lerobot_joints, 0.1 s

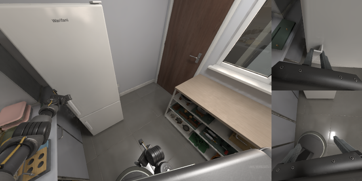R joints -27 0 -24 118 7 -76 -27, 262 -82 202, 23 26 -94, 64 -76 -5, 110. L joints 52 22 -16 28 -10 -33 35, 793 513 325, 66 26 -70, 37 -93 0, 24. Torso joints 925. Base. Camera 132 -16 975, 70 -14 -70, -19 -98 0
{"right_j1.pos": -27.0, "right_j2.pos": -0.5, "right_j3.pos": -24.4, "right_j4.pos": 118.3, "right_j5.pos": 7.3, "right_j6.pos": -75.8, "right_j7.pos": -26.8, "right_grip.pos": 100, "left_j1.pos": 51.6, "left_j2.pos": 21.9, "left_j3.pos": -16.4, "left_j4.pos": 27.7, "left_j5.pos": -10.1, "left_j6.pos": -33.2, "left_j7.pos": 34.5, "left_grip.pos": 22, "t1.pos": 924.7, "forward.pos": 0.0, "left.pos": 0.0, "turn_left.pos": 0.0}

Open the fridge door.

{"right_j1.pos": -27.2, "right_j2.pos": -0.2, "right_j3.pos": -24.7, "right_j4.pos": 118.6, "right_j5.pos": 7.5, "right_j6.pos": -75.5, "right_j7.pos": -26.7, "right_grip.pos": 100, "left_j1.pos": 47.6, "left_j2.pos": 22.9, "left_j3.pos": -15.8, "left_j4.pos": 36.0, "left_j5.pos": -9.7, "left_j6.pos": -37.9, "left_j7.pos": 36.7, "left_grip.pos": 0, "t1.pos": 924.8, "forward.pos": 0.0, "left.pos": 0.0, "turn_left.pos": 0.0}
